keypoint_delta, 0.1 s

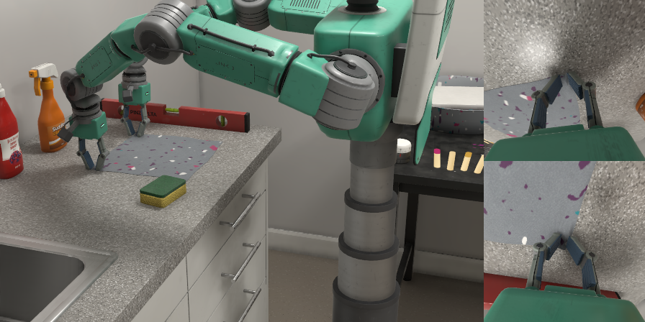R -297 706 1895, -3 99 -10, -95 0 30, 14. L -367 706 1674, 3 100 9, -95 0 30, 14. Base. Camera 1628, -1 39 92, 100 2 0

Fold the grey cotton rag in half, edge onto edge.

R506504499493499501508499497 L507505498508499497492499502 B500500500
